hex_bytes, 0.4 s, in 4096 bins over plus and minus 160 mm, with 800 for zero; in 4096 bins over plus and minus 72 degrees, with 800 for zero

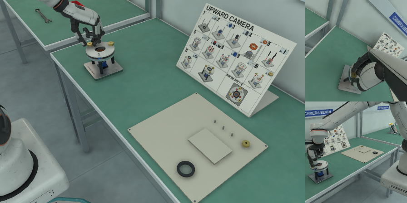R -278 597 1036, 0 100 1, 94 0 35, 19, tips 21 45 177, 34 85 178, 9 85 179, -14 57 94, -30 55 84. Camera 720, 0 68 73, 100 0 0

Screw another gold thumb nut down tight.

8057F98048057FC90BFFF83A9E67387D77147A27F070E7818028047B180C8117C2
